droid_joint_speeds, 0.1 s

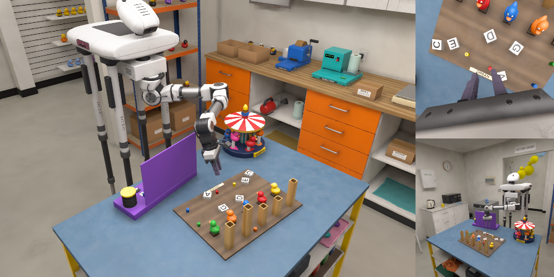R joints -37 97 89 99 -81 -92 -94, 799 -82 984, 22 15 -96, 53 -85 -1, 29. Torso joints 671. Base. Camera 1594 -923 1846, -61 60 -52, 70 71 0

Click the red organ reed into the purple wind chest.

[0.14, -0.26, 0.23, -0.14, 0.24, 0.07, -0.31, 0.74, -0.032, 0.000, 0.000, 0.00]
